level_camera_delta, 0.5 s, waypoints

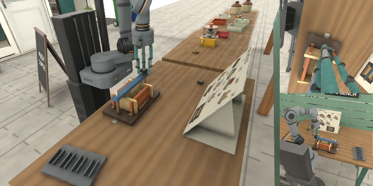R 5 404 805, 0 100 -1, 86 0 50, 45. Base. Camera 546, -2 56 83, 100 4 0

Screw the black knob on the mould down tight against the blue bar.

R500501500500386500500 B500500500
